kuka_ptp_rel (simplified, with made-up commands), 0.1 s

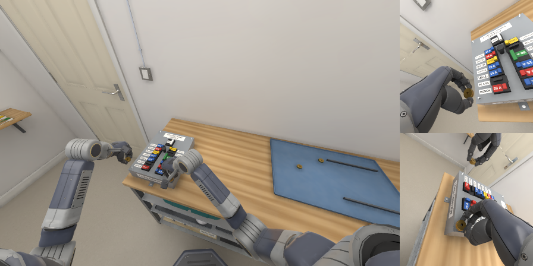R joints -22 27 -20 89 14 -76 -6, 448 115 82, 1 1 -100, 64 77 1, 1, tips 8 41 121, 25 63 127, 5 50 121, -10 43 56, -22 42 51. L joints 63 40 -56 101 34 -83 6, 516 325 143, 0 0 -100, -100 1 0, 17, tips 13 -31 124, 24 -63 125, 5 -63 125, -10 -43 56, -22 -42 51. Torso joints 655. Base. Head -3 43. Camera 117 -2 672, 73 -4 -68, -5 -100 0

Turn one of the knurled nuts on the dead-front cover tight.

R: PTP_REL {A1 -0.35, A2 0.00, A3 -0.21, A4 0.07, A5 -0.21, A6 -0.13, A7 0.29}
R: GRIP(0.2)
R: SET_thumb({thumb_x -0.9, thumb_y -8.1, thumb_z 2.5})
R: SET_index({index_x 0.8, index_y 5.8, index_z 1.2})
R: SET_middle({middle_x 0.1, middle_y 5.9, middle_z 1.7})
R: SET_ring({ring_x 0.1, ring_y -1.2, ring_z 2.1})
R: SET_little({little_x -0.3, little_y 0.0, little_z 2.0})
L: GRIP(2.3)
